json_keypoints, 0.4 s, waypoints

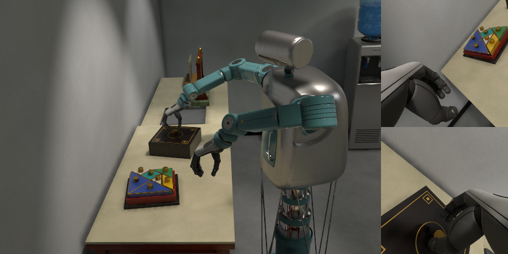R 509 -513 137, 0 0 -100, 96 -29 0, 45, tips 15 17 124, 21 77 125, 4 77 125. L 421 270 301, 0 0 -100, -94 35 0, 28, tips 15 -25 124, 21 -68 125, 4 -68 125. Base. Camera 552 1497 1032, -6 -91 -41, -99 9 -6
{"right": {"points": [509.0, -513.6, 256.7, 477.7, -503.9, 136.7, 540.3, -522.9, 136.7], "thumb": [15.0, 16.6, 124.4], "index": [21.2, 77.0, 125.1], "middle": [3.7, 77.2, 125.1]}, "left": {"points": [420.6, 270.4, 421.2, 398.7, 278.4, 301.1, 443.3, 261.9, 301.3], "thumb": [14.8, -25.4, 124.2], "index": [21.1, -68.0, 125.4], "middle": [3.9, -68.0, 125.2]}, "base": [0.0, 0.0, 0.000]}

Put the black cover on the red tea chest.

{"right": {"points": [500.7, -529.2, 256.3, 469.4, -519.2, 136.4, 532.0, -538.7, 136.3], "thumb": [15.1, 16.4, 124.4], "index": [21.2, 77.1, 125.1], "middle": [3.7, 77.2, 124.7]}, "left": {"points": [420.7, 270.5, 420.9, 398.7, 278.6, 300.8, 443.4, 262.1, 301.0], "thumb": [15.0, -24.7, 124.2], "index": [21.5, -67.9, 125.4], "middle": [3.9, -67.6, 125.2]}}
